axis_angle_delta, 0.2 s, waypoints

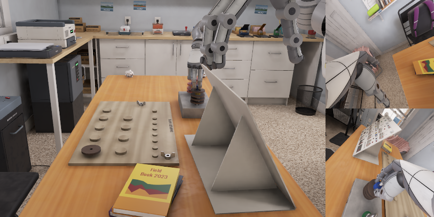R 385 -466 127, 0 0 -100, 57 82 0, 15, tips 16 34 134, 26 65 135, 7 64 135, -11 46 61. L 638 284 388, 0 0 -100, -100 0 0, 104, tips 9 10 133, 25 -112 135, 6 -113 135, -11 -113 131. Base. Camera 864 626 453, -27 -90 -34, -96 28 2

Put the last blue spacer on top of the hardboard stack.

right position: 0.0 0.0 0.0; rotation: -0.80 -0.60 0.02 0.1; gripper: 1.6; thumb: 0.0 -0.1 0.0; index: 0.0 0.1 0.0; middle: 0.0 0.1 0.0; ring: 0.0 0.0 0.0
left position: 0.0 0.0 0.0
base: 0.0 0.0 0.0
